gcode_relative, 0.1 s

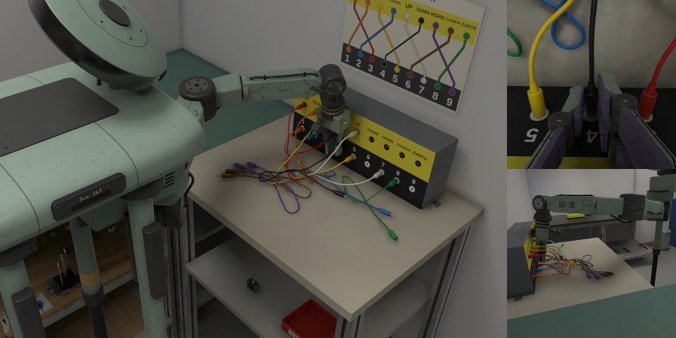R 874 33 63, 22 0 -98, 0 100 0, 12. Base. Camera -312 -833 997, 57 58 -58, 73 -68 3

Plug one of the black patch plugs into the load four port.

G91 G1 X0.0 Y0.0 Z0.0 A0.0 B0.0 C0.0 S27.2
